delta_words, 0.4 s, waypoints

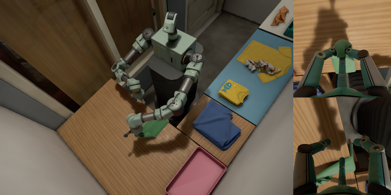R -263 1316 667, 0 100 1, 100 0 5, 67, tips 0 -42 147, 36 21 147, -36 21 147. L -273 1288 369, -7 99 -7, -93 -4 36, 4, tips 0 10 147, 5 -10 143, -7 -3 147. Base. Camera 2204, -14 88 45, 99 16 0

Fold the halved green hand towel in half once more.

R open 1t500500500i500500500m500500500 L left 22 up 15 near 25 tipnear 4 ccw 1 tipleft 4 open 26t500472481i478520479m533518469 B500500500
